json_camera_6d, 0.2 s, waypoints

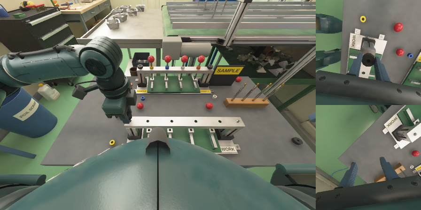R 459 46 275, 0 62 78, -87 -38 30, 58. L -107 38 368, 0 62 78, 2 -78 62, 30. Base. Head 0 52. Camera 477, 0 -62 -78
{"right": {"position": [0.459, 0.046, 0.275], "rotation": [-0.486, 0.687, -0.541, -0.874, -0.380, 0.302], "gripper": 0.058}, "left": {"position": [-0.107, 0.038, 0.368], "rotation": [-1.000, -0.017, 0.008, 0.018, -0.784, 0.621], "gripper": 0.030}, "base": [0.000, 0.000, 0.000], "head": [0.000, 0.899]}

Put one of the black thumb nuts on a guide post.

{"right": {"position": [0.458, 0.045, 0.275], "rotation": [-0.485, 0.687, -0.541, -0.874, -0.380, 0.302], "gripper": 0.058}, "left": {"position": [-0.102, 0.042, 0.370], "rotation": [-1.000, -0.013, 0.011, 0.017, -0.782, 0.623], "gripper": 0.000}, "base": [0.000, 0.000, 0.000], "head": [0.000, 0.899]}
